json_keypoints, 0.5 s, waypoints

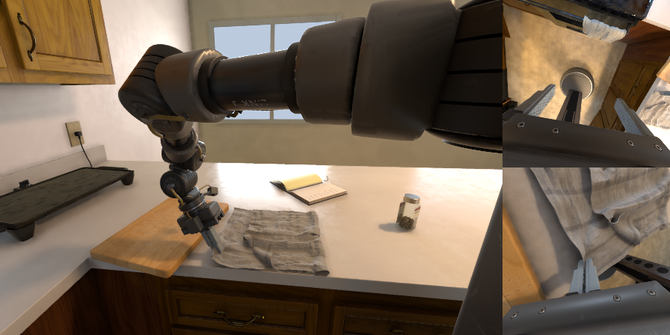R 392 -586 25, -43 8 -90, -88 17 44, 2. L 456 -45 405, 0 0 -100, 0 -100 0, 110. Camera 249 -50 432, 9 -95 -31, -100 -8 -2
{"right": {"points": [444.5, -595.7, 132.5, 402.0, -587.8, 20.1, 382.8, -584.2, 29.7]}, "left": {"points": [455.7, -44.7, 524.9, 455.6, -109.7, 404.9, 455.7, 20.3, 404.9]}}

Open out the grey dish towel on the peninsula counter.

{"right": {"points": [451.5, -601.4, 127.1, 405.6, -589.5, 16.4, 388.5, -584.8, 25.8]}, "left": {"points": [455.0, -45.2, 524.7, 455.0, -110.1, 404.7, 455.0, 19.9, 404.7]}}
